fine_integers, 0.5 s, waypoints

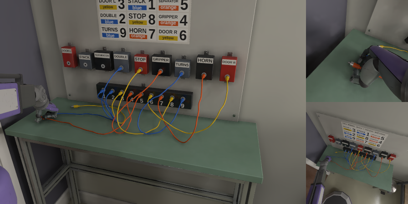R 569 471 797, -14 35 -93, 97 23 -6, 6, tips 18 30 104, 18 66 104, 7 36 87, -9 31 78, -18 32 70. Base. Camera -23 -525 1367, 76 49 -42, 53 -85 -1
56851,47114,79711,-17395,-21860,-2732,629,1756,2960,10366,1818,6570,10439,655,3607,8718,-857,3108,7847,-1771,3187,6976,0,0,0

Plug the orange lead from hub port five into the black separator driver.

56729,47166,79326,-17399,-21852,-2701,0,1756,3460,10366,1839,6295,10451,650,3628,8664,-863,3086,7771,-1732,3207,6996,-6,39,1
